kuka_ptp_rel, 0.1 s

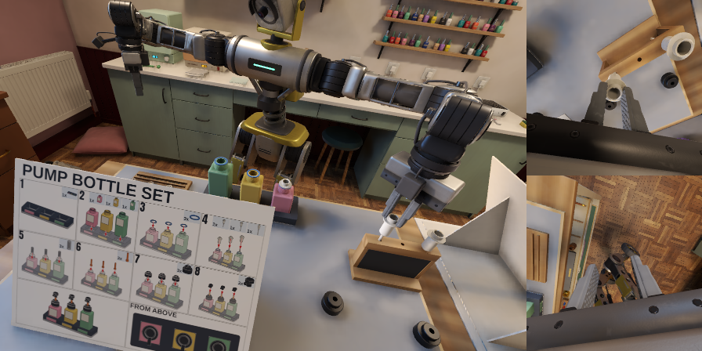R joints 89 89 -68 126 -77 107 -100, 299 -360 223, 0 0 -100, -65 -76 0, 45. L joints 111 79 -101 91 -86 99 -13, 407 467 201, 0 0 -100, 44 90 0, 20. Torso joints 384. Base. Camera 837 343 533, -73 -30 -62, -45 88 11

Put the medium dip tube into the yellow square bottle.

R: PTP_REL {A1 -0.01, A2 0.03, A3 -0.01, A4 -0.02, A5 -0.01, A6 -0.02, A7 -0.05}
L: PTP_REL {A1 1.73, A2 -1.37, A3 1.81, A4 -1.27, A5 0.62, A6 3.50, A7 0.35}
L: GRIP(17.8)
